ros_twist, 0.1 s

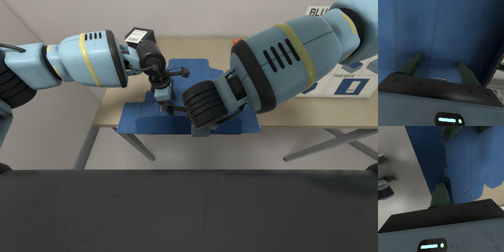R 421 -31 57, 37 -1 -93, 93 1 37, 0. L 529 69 16, 0 -18 -98, -100 0 0, 89. Base. Head 0 62. Camera 199 0 443, 47 0 -88, 0 -100 0

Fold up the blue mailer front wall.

right_twist: {linear: {x: -0.129, y: -0.105, z: -0.024}, angular: {x: -0.08, y: 0.39, z: 0.01}}
right_gripper: {position: 0.000}
left_twist: {linear: {x: 0.000, y: 0.000, z: 0.000}, angular: {x: 0.00, y: 0.00, z: 0.00}}
left_gripper: {position: 0.090}
cmd_vel: {linear: {x: 0.000, y: 0.000}, angular: {z: 0.00}}
head: {pan: 0.00, tilt: 0.00}
